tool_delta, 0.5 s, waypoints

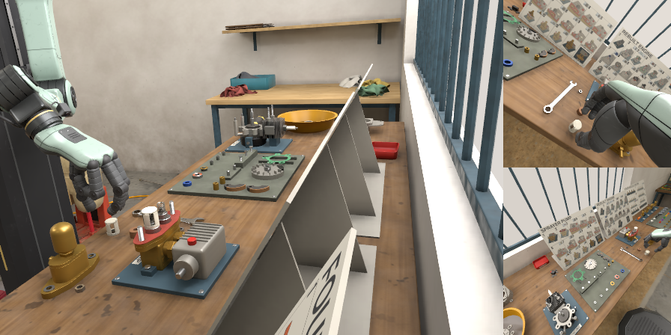R -309 296 715, 4 100 -1, 95 -4 -32, 39, tips 19 27 149, 30 85 150, 8 85 150, -13 49 80. Base. Camera 363, -2 32 95, 100 7 0

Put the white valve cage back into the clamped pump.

R506505535499499501499t500500500i500499500m500500500r500500501 B500500500
